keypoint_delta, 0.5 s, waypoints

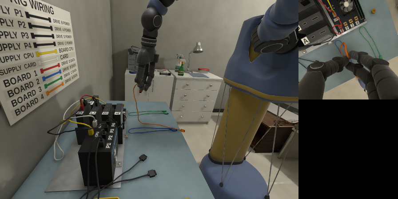R -15 196 585, -7 99 11, 41 -7 91, 0, tips 0 -9 175, 15 10 178, -15 3 176. Base. Camera 1231, 3 41 91, 100 -7 0

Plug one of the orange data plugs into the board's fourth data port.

R497510557495498474512503459t500511495i500489496m500496498 B500500500
